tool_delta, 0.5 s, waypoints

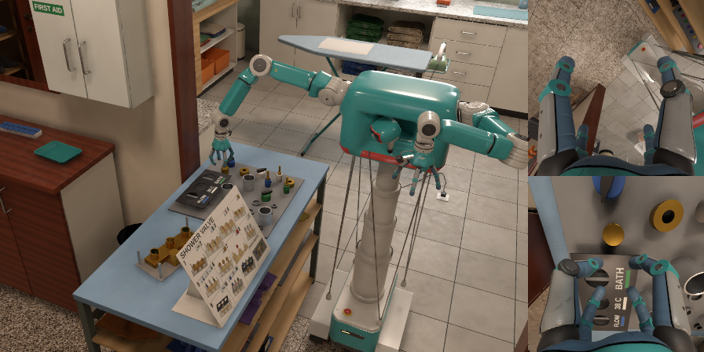R -165 1247 1992, -1 100 0, 41 0 -91, 50, tips 0 -32 124, 31 0 123, 0 31 123, -31 0 123. L 532 956 1427, 0 100 0, -91 0 40, 126, tips 0 73 123, 73 0 123, 0 -73 123, -73 0 123. Base. Camera 1348, 1 55 83, 100 -2 0

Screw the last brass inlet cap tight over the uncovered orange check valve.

R499500500500500500501t500500500i500500500m500501501r500500500 L501500500500500500500 B449500500
